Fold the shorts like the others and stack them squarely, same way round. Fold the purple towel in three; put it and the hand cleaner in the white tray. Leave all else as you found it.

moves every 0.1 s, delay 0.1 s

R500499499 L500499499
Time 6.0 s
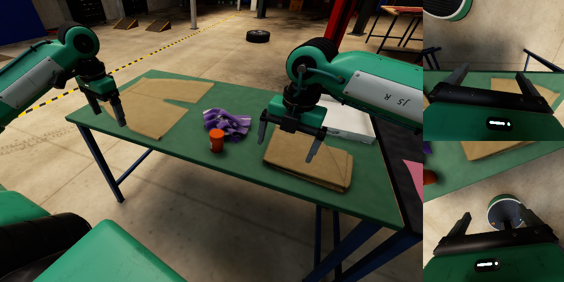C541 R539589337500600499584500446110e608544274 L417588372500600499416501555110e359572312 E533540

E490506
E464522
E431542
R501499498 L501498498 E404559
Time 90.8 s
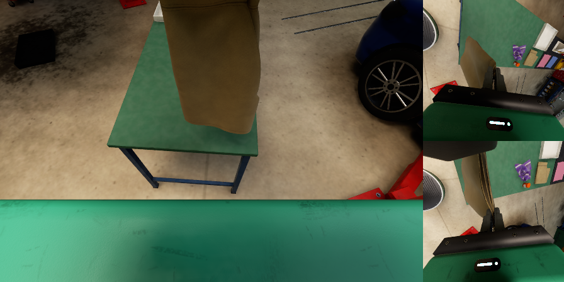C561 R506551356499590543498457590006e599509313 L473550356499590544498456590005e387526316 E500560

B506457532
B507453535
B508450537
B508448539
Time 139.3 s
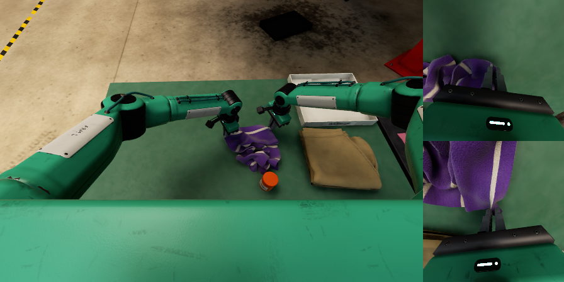C561 R565697373500600500461500592008e608582314 L512696365500600500461500592006e437602320 E500560

R491461499500507500500e507478502 L485461504500507500500
R491463498500507500500e506481501 L485463503500507500500
R492463499500507500500e505482501 L486463503500507500500
R491463499500507501500e504482501 L487462503500507500500
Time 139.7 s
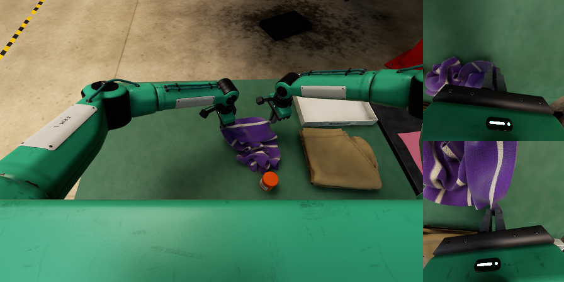C561 R562681373501600501471500596008e613572314 L507680367500600501471499596006e427593325 E500560

R487463498500507501500 L483462504501507500500
R483461498501506500500 L479462504502507500500
R480461498502506500500 L477463503502507500500
R480462498503507500500 L476462503502507501500e476476503
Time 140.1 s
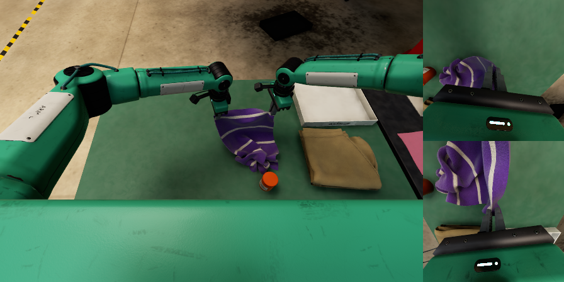C561 R556665373500600502481498598008e614564314 L499664369500600503481497598006e416584327 E500560

R481462498503507500500e497481504 L477462503502506501500e479475503
R481462498502506500500 L478462504502506500500
R480462498502506501500 L478462504502507500500
R480462498503506501500 L477462504503507500500
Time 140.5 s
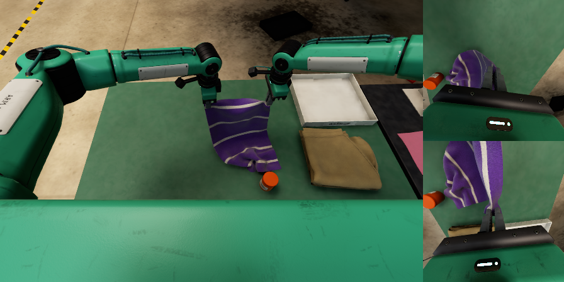C561 R548649373500600506491494599008e614555315 L489648371500600506490494599006e405574327 E500560

R481462498503507501500e492481505 L477462503503506501500
R481462498502506500500 L478462503502506501500
R480463499503504500500 L478464502502504500500
R479466500503501500500 L478466501503501500500e480481494
